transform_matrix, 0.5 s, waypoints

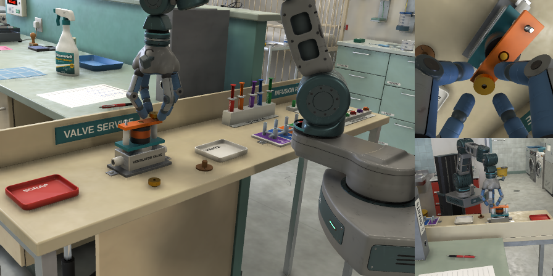R 553 -205 136, 0 0 -100, 59 -80 0, 42, tips 0 -30 157, 30 0 157, 0 30 157, -30 0 157. Base. Camera 437 852 439, -1 -94 -33, -100 -1 6
matrix: 0.804 0.595 0.002 0.553 0.595 -0.804 -0.004 -0.205 -0.001 0.005 -1.000 0.136; gripper: 0.042; thumb: 0.000 -0.030 0.157; index: 0.030 0.000 0.157; middle: 0.000 0.030 0.157; ring: -0.030 0.000 0.157
base: 0.000 0.000 0.000

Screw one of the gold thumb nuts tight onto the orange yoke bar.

matrix: -0.263 0.965 -0.001 0.554 0.965 0.263 -0.003 -0.205 -0.002 -0.002 -1.000 0.136; index: 0.031 0.000 0.157
